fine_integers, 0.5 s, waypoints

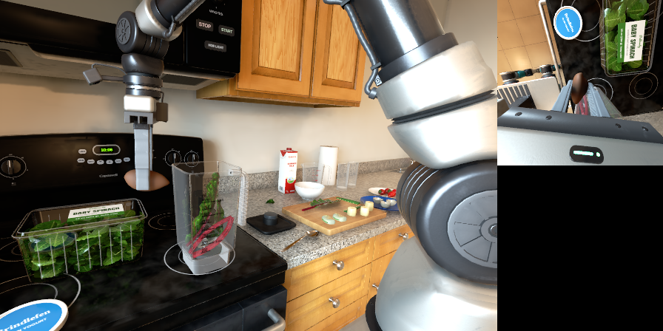R 471 228 240, 2 2 -100, 95 -32 2, 36. Camera -67 331 372, 82 -54 -18, -55 -84 4
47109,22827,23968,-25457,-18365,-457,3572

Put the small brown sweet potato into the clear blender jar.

48065,14064,30047,-28179,-13810,-604,2595
